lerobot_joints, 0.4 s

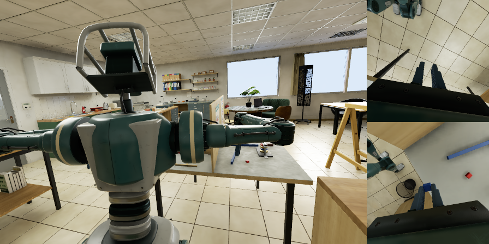R joints 72 80 -71 97 -88 88 133, 424 -445 121, 5 10 -99, 89 -45 0, 18. L joints 72 94 -76 130 -92 86 37, 302 379 112, 0 0 -100, -2 100 0, 19. Torso joints 412. Base. Camera -490 -245 492, 98 11 -19, 10 -99 -7
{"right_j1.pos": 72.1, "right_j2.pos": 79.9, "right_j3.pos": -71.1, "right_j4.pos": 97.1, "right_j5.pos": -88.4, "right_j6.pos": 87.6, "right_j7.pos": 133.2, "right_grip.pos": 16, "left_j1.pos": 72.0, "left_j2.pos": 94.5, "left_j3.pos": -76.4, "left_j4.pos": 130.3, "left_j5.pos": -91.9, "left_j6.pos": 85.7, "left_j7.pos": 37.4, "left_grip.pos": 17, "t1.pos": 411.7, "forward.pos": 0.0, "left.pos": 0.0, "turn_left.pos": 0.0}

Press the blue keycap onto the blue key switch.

{"right_j1.pos": 72.2, "right_j2.pos": 80.0, "right_j3.pos": -71.1, "right_j4.pos": 97.3, "right_j5.pos": -88.4, "right_j6.pos": 87.5, "right_j7.pos": 133.2, "right_grip.pos": 0, "left_j1.pos": 72.1, "left_j2.pos": 94.7, "left_j3.pos": -76.4, "left_j4.pos": 130.4, "left_j5.pos": -91.8, "left_j6.pos": 85.6, "left_j7.pos": 37.4, "left_grip.pos": 17, "t1.pos": 411.7, "forward.pos": -51.7, "left.pos": 24.9, "turn_left.pos": 1.8}
